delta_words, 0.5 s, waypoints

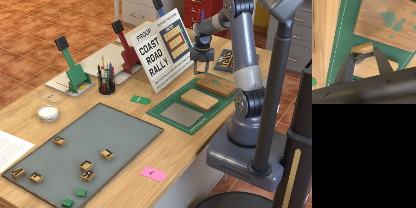R 214 1080 1822, 0 100 0, 100 0 -5, 41. Base. Camera 1189, 0 57 82, 100 0 0

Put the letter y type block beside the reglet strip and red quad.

R right 159 down 14 away 112 cw 11 close 6 B500500500
